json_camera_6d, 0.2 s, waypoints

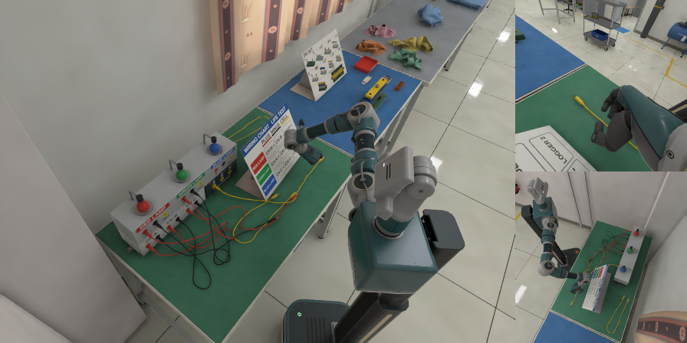R 257 -72 1612, 2 27 96, 96 27 -10, 11, tips 17 29 106, 17 65 108, 6 44 74, -10 40 66, -21 39 59. Base. Camera 1249, 5 -65 -76
{"arm": {"position": [0.257, -0.072, 1.612], "rotation": [0.285, -0.924, 0.255, 0.958, 0.269, -0.097], "gripper": 0.011, "thumb": [0.017, 0.029, 0.106], "index": [0.017, 0.065, 0.108], "middle": [0.006, 0.044, 0.074], "ring": [-0.010, 0.040, 0.066], "little": [-0.021, 0.039, 0.059]}, "base": [0.000, 0.000, 0.000]}

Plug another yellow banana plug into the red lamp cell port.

{"arm": {"position": [0.288, -0.084, 1.653], "rotation": [0.350, -0.909, 0.228, 0.933, 0.317, -0.168], "gripper": 0.011, "thumb": [0.017, 0.029, 0.107], "index": [0.017, 0.066, 0.108], "middle": [0.006, 0.044, 0.073], "ring": [-0.010, 0.040, 0.066], "little": [-0.021, 0.039, 0.059]}, "base": [0.000, 0.000, 0.000]}
